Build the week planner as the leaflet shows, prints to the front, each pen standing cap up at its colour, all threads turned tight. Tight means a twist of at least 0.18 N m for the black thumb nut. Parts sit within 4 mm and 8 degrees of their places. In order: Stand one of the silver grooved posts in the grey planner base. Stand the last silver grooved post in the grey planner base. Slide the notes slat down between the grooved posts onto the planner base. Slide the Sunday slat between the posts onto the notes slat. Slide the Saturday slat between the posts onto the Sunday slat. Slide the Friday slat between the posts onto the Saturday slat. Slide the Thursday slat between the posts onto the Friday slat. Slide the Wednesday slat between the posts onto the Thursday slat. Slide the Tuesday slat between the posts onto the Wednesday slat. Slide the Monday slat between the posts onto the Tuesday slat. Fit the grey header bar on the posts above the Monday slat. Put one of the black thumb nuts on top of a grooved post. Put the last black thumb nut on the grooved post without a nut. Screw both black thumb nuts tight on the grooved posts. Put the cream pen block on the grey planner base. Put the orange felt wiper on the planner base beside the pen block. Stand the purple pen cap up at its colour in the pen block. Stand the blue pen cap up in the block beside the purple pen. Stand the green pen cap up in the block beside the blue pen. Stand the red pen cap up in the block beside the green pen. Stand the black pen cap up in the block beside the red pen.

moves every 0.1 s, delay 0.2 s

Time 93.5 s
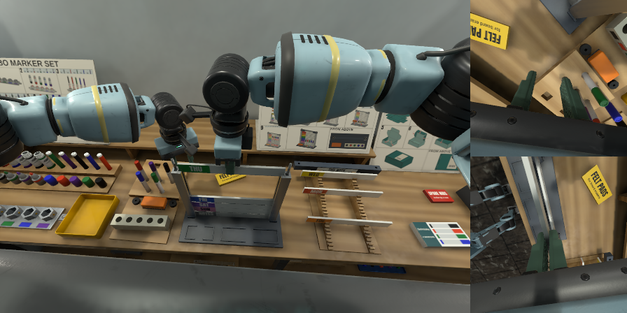C548 R497594322500600500506500600005e571532304 L457627350501600500412500452037e398550305 E504548

hold
R500506500
R500516500
R500527500
R500535500
R499539500
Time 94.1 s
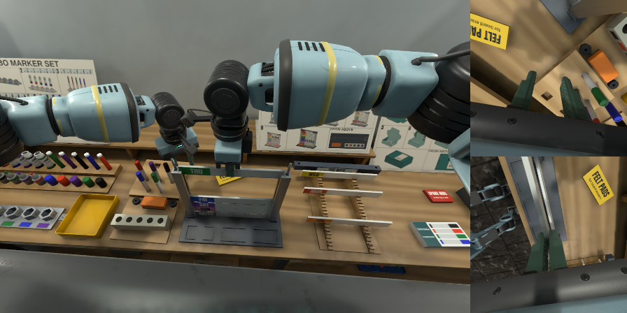C548 R497599322500600500506500600005e571536304 L457627350501600500412500452037e398550305 E504548

R500540500
R500533500
R500524500
R499516500
R500512499
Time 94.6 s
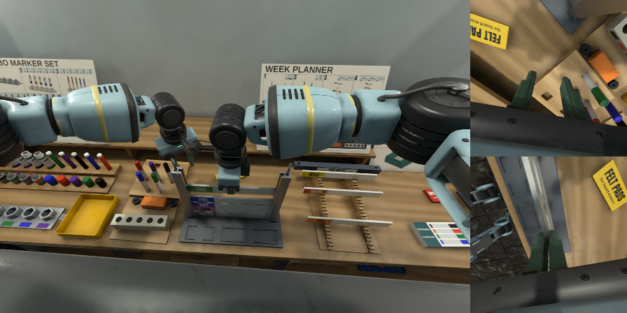C548 R497618322500600500506500600005e570547305 L457627350501600500412500452037e398550305 E504548

R500507500
R500503500
hold
hold
hold
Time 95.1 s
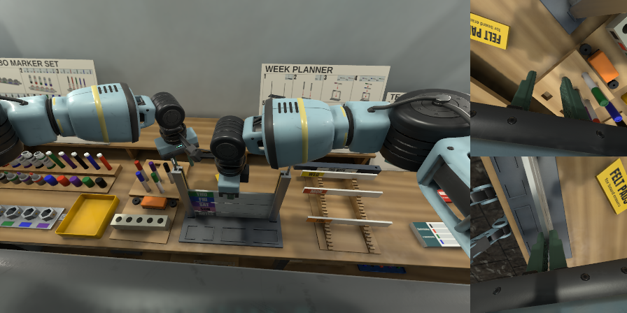C548 R497623322500600501506499600005e569549305 L457626350501600500412500452037e398550305 E504548

R500501500499500500513
hold
hold
hold
R500494500
R500485500
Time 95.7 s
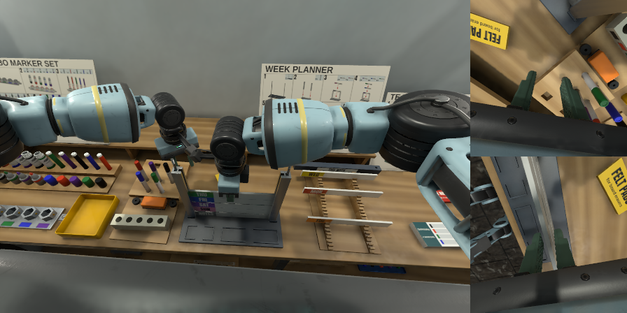C548 R497623322500600500506500600018e569550305 L457627350501600500412500452037e398550305 E504548

R502478502500500500496
R506474504
R515478509e513485497
R525487516e520490496
R536496524e527497495
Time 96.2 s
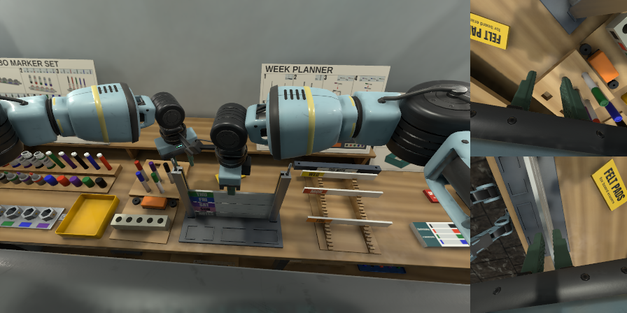C548 R499613323500600500506500600014e573544305 L457627350501600500412500452037e399550305 E504548

R546502530500500500500e532502494
R550502534e532502492
R552502535e529502491
R552503533e525503491
R553503532500501500500e523503491
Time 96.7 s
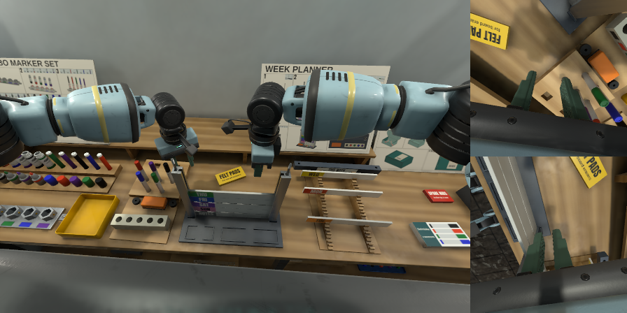C548 R521611338500600500506500600014e589544301 L457627350501600500412500452037e398550305 E504548

R554503529
R557503524
R559503517
R561502511e527500485
R561503504e529499482
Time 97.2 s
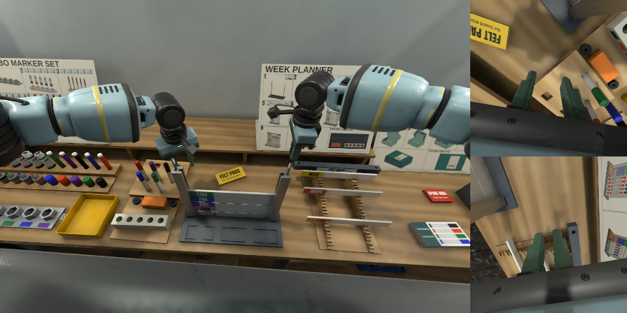C548 R552613354499600499507501600014e602546295 L457627350501600500412500452037e399550305 E504548

R560503498501501499500e530500480
R554509494e527504480
R544516494e520507484
R532526495e511511490
R519534497e504515496
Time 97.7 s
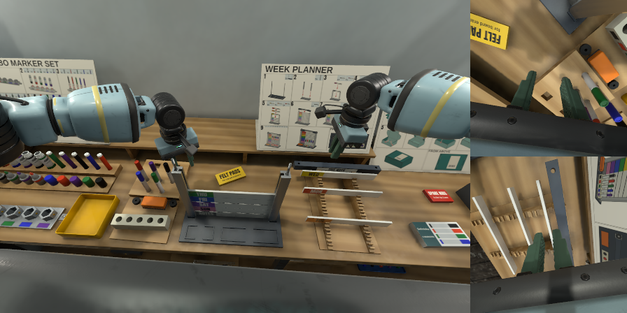C548 R583616354500600500508500600014e617548285 L457627350501600500412500452037e398550305 E504548

R509531499
R503524499
R500512500
hold
R500501500
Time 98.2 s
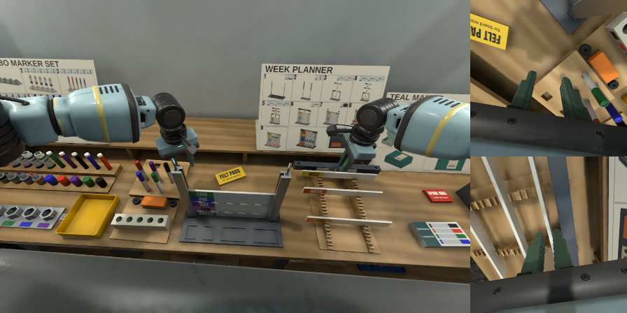C548 R590631353500600500507500600014e617554284 L457627350501600500412500452037e399550305 E504548

hold
hold
R500506500
R501511500
R501515500
R500515500
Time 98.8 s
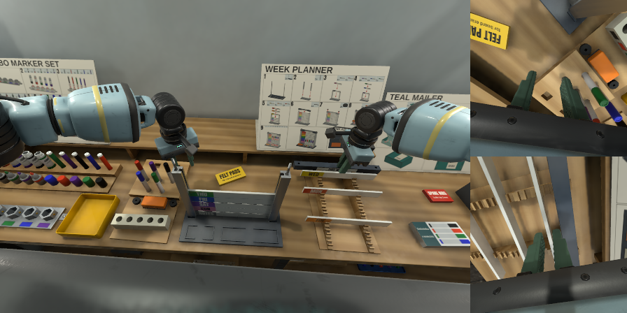C548 R591633353500600500508500600014e617555285 L457627351501600500412500452037e399550305 E504548

R500514500
R500510500
R500506499
hold
R500500500
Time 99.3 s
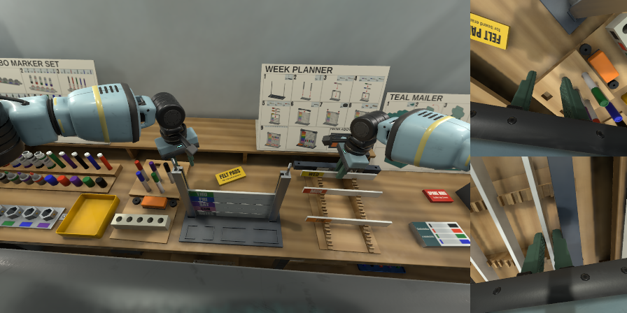C548 R591640353500600500508500600014e616559285 L457627350501600500412500452037e399550305 E504548

R500500500500500500486
hold
hold
hold
hold
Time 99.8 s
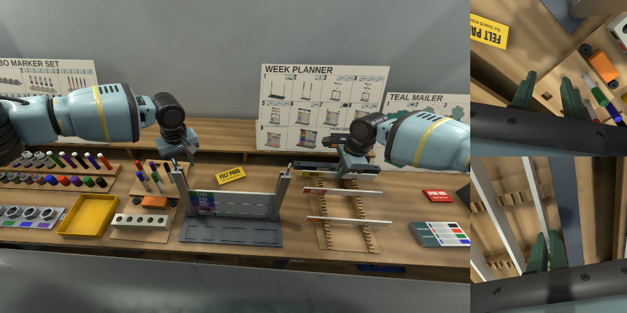C548 R591640353500600500508500600005e616559285 L457627350501600500412500452037e399550305 E504548

hold
R500490501
R498479501
R491470501e501483502
R482467502
R466467504
R452469505
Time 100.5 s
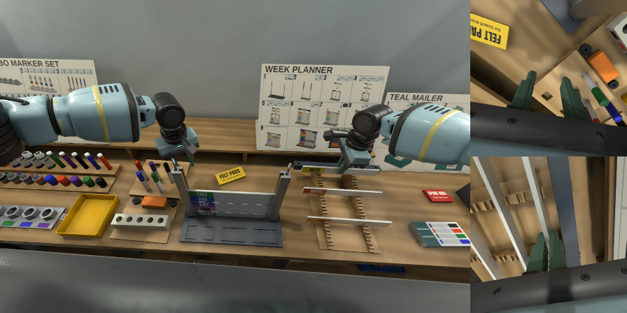C548 R588630353500600501508499600005e616553286 L457627350501600500412500452037e398550305 E504548

R444470503e476485519
R441469499e475483518
R442468494e475484516
R442468490e475484514
R443468485e475483512
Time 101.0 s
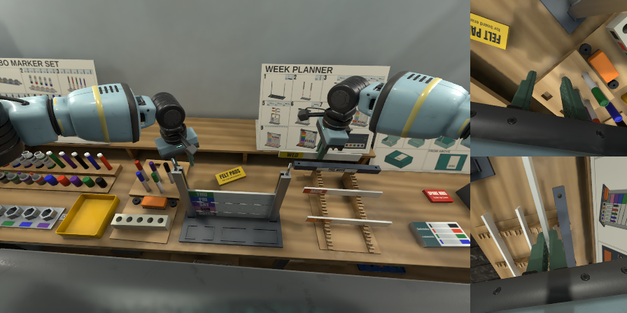C548 R561613354500600500508500600005e604544294 L457627350501600500412500452037e399550305 E504548

R444468480499499500500e475483511
R446468476e476482509
R448470472e476482507
R450469470e475481506
R451469468500499501500e473481505
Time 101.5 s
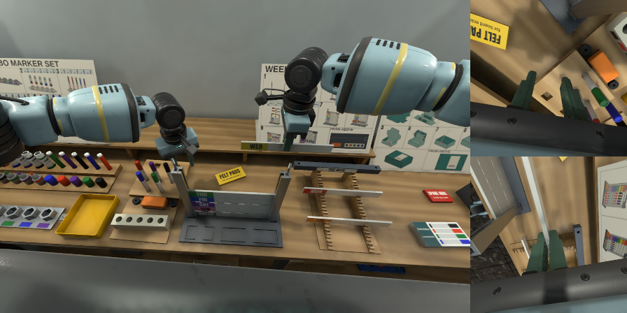C548 R530596343501600500507500600005e591535299 L457627350501600500412500452037e399550305 E504548

R451471467e471482504
R453471470e469482503
R462481475e472487503
R472492481
R483505489
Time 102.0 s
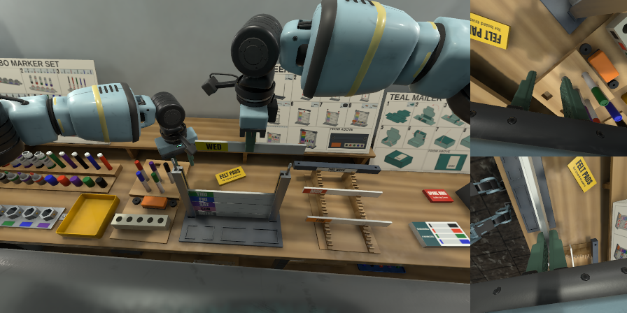C548 R504580327500600500506500600005e575525302 L457627350501600500412500452037e399551305 E504548

R492515494
R497518498
R499514500
R500511500
R500511500
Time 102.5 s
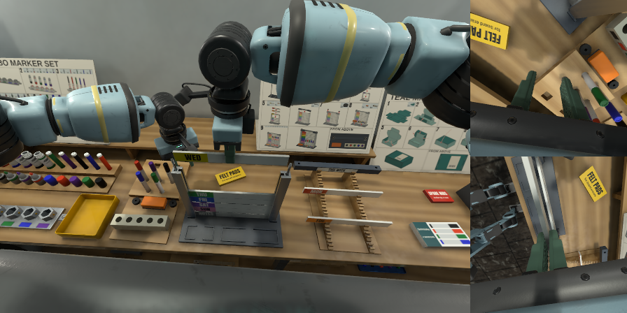C548 R497584322500600500506500600005e571528303 L457627350501600500412500452037e398550305 E504548

R501511500
R500511500
R500507500
hold
hold
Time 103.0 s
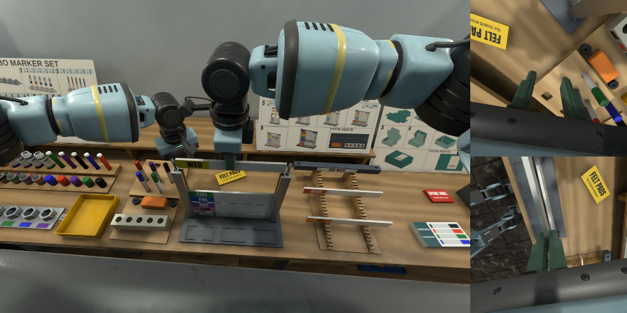C548 R497590322500600500506500600005e571531303 L457626350501600500412500452037e398550305 E504548

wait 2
R501501500
R501503500
R500504500
R500504500
R500504500
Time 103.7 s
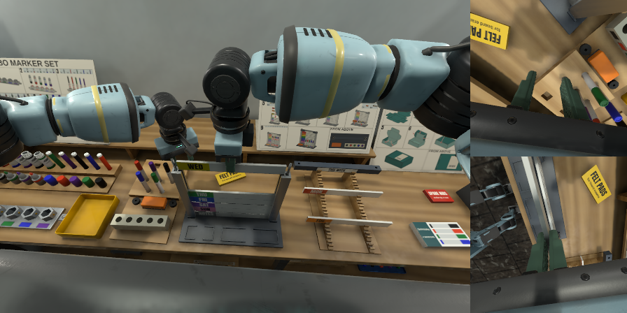C548 R497592322500600500506500600005e571531304 L457627350501600500412500452037e398550305 E504548

R500505500
R500504500
R500503500
hold
hold
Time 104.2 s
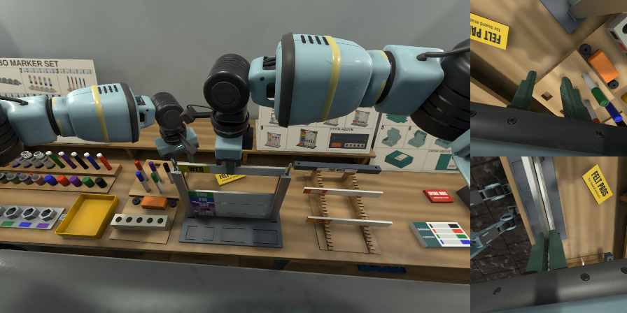C548 R498594322500600500506500600005e572533304 L457626350501600500412500452037e398550305 E504548

hold
R500505500
R500516500
R499528500
R499536500500500499500
R500535500
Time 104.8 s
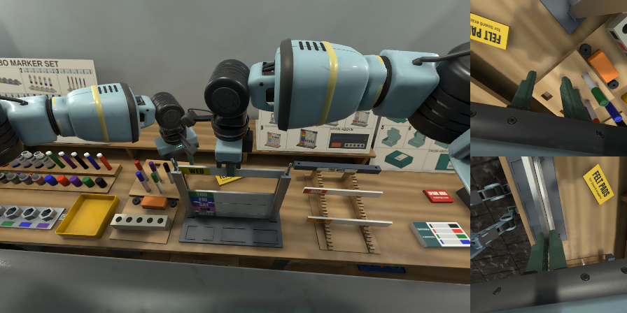C548 R498599322500600500506500600005e571537305 L457627350501600500412500452037e398550305 E504548

R500526500
R500517500
R500513500
R500509500
hold
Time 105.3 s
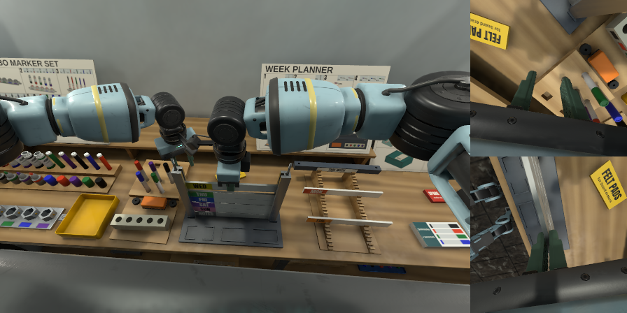C548 R497613322501600500506500600005e570544305 L457626350501600500412500452037e398550305 E504548

hold
hold
R500500500500500500513
hold
hold
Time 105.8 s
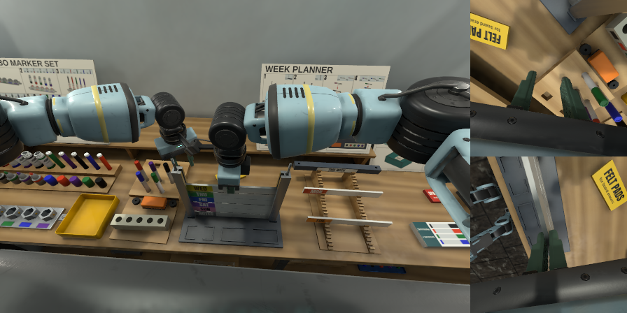C548 R497615322500600500506500600005e570545305 L457627350501600500412500452037e398550305 E504548

hold
R500498500
R500490500
R500479499
R503467498e504479497
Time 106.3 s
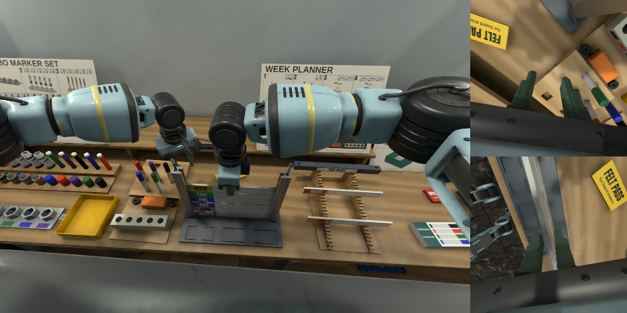C548 R497613322500600500506500600018e570544305 L457627350501600500412500452037e398550305 E504548

R506460495
R513462490
R521474484
R531488477
R540503470
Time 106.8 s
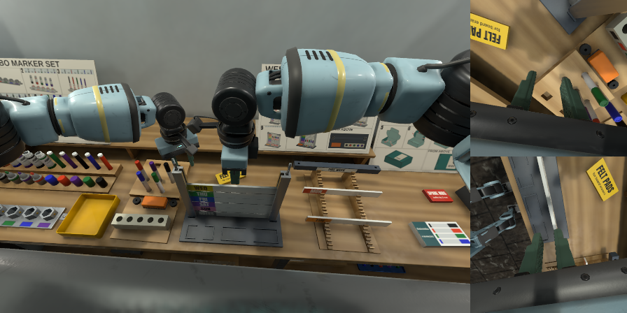C548 R503596318500600500506500600018e578534303 L457627350501600500412500452037e399550305 E504548

R546516468e546503486
R549523470e547507482
R553527476500501499500e549512478
R555527484e551515473
R557528493e550516468
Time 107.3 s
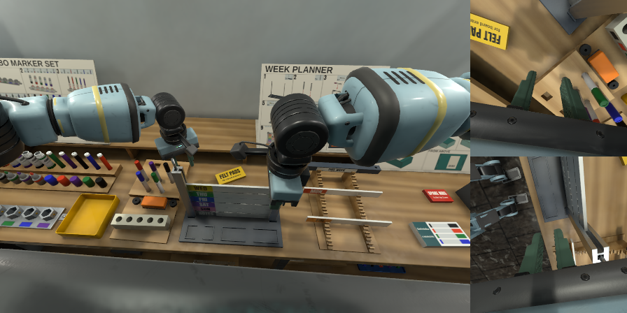C548 R528604303500600501507499600018e603536294 L457627351501600500412501452037e399550305 E504548

R557527501e547515463
R557526509e541514462
R557526515e535513463
R556526518e528511466
R555524519
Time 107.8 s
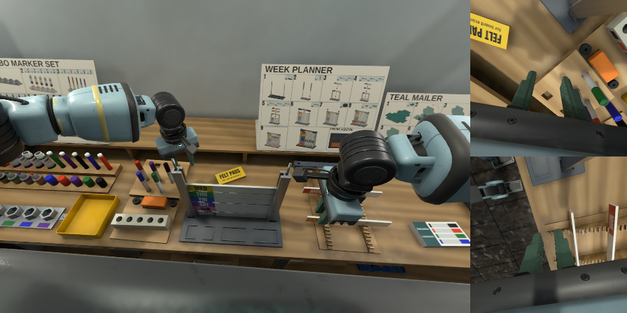C548 R559618304500600500507500600018e627545275 L457627350501600500412500452037e398550305 E504548

R553524518500501499500
R548524516
R535527511
R521529507501500500500
R509524504
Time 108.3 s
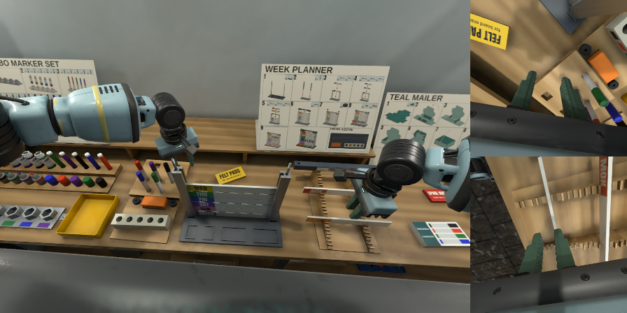C548 R585632313501600500508500600018e635550262 L457627350501600500412500452037e398550305 E504548

R502517501
R500509500
hold
hold
R500510500e497501505
